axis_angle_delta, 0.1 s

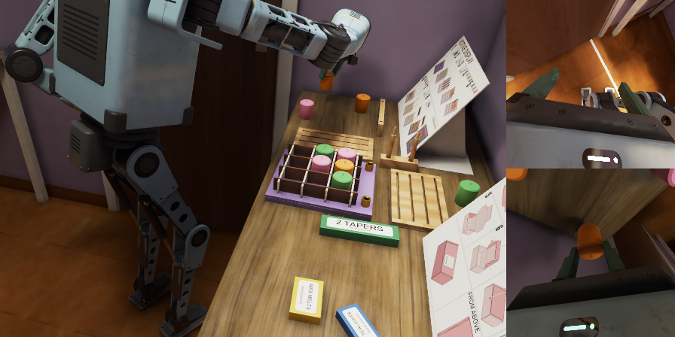R 614 -201 904, 10 36 -93, -97 23 -2, 45. L 138 196 638, 52 -16 -84, -18 -98 7, 110. Base. Camera -601 -1012 1447, 60 57 -55, 70 -71 3

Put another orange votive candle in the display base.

right position: -4.1 -2.6 2.0; rotation: 0.00 0.07 1.00 7.0; gripper: 3.5
left position: 0.0 0.0 0.0
base: 0.0 0.0 0.0
